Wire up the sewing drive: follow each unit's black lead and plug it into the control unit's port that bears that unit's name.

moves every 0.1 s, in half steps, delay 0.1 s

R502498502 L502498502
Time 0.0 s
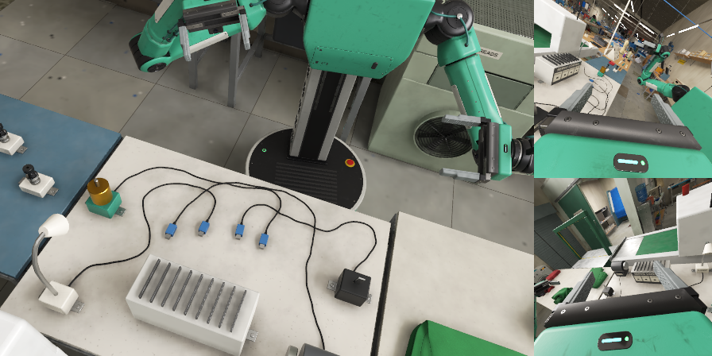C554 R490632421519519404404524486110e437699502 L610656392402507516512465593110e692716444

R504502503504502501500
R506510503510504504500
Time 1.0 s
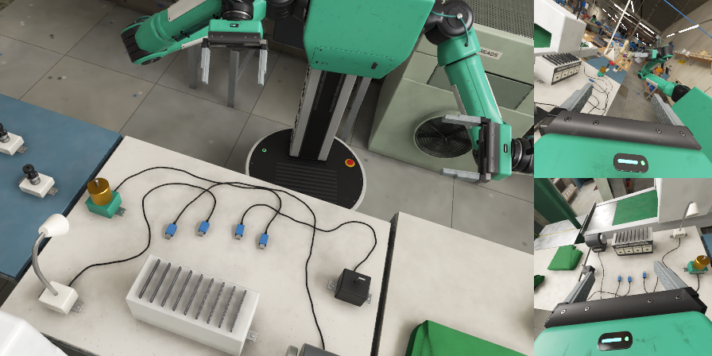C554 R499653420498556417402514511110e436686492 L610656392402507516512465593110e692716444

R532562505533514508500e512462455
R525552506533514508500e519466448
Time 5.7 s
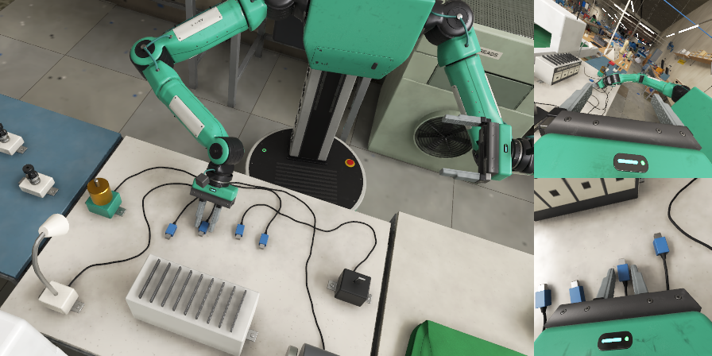C554 R485746383479577440405500532029e440697491 L610655392402507516512465593110e692716444

R500498502500500500471
hold
hold
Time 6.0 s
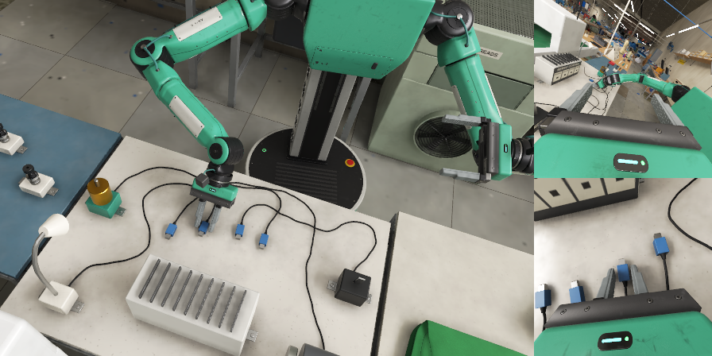C554 R485746383479577440405500532021e440697491 L610655392402507516512465593110e692716444

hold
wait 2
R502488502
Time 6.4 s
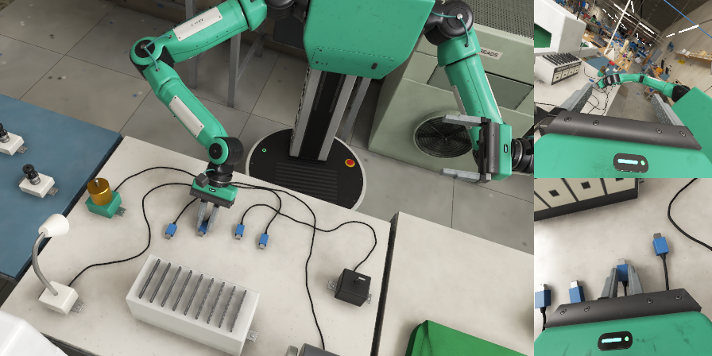C554 R485746383479577440405500532019e440697491 L610656392402507516512465593110e692716444

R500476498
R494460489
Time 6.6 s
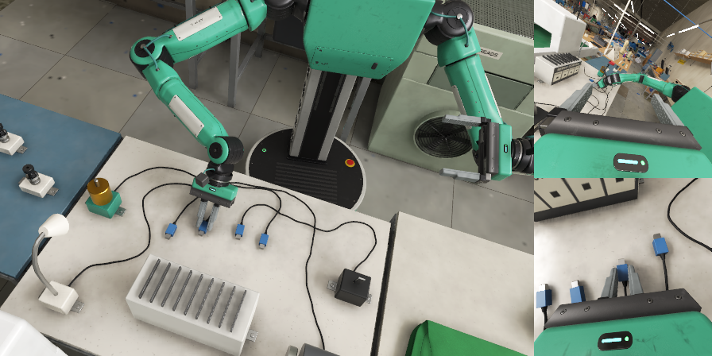C554 R485745383479577440405500532019e440697491 L610656392402507516512465593110e692716444

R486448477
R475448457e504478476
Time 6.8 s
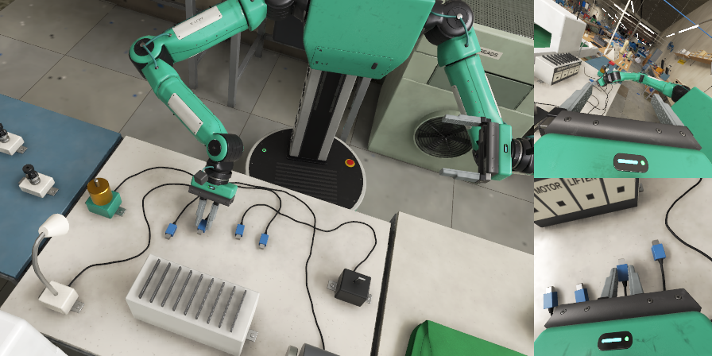C554 R484740382479577440405500532019e440696490 L610655392402507516512465593110e692716444

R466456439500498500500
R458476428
